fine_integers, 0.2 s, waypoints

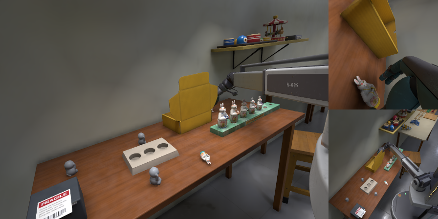R 651 -569 41, 41 -20 -89, 62 78 11, 57, tips 15 12 122, 24 83 123, 7 84 123, -8 31 78, -18 32 70. Base. Camera 198 450 415, 61 -72 -33, -78 -61 -10
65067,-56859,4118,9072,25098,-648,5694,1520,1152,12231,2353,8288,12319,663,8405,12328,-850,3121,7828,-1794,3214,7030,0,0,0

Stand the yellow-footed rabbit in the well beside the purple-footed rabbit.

65072,-56791,2297,9087,25094,-644,4299,1520,1652,12231,2353,7288,12319,662,7205,12328,-855,3091,7732,-1746,3220,7068,-1,-14,0
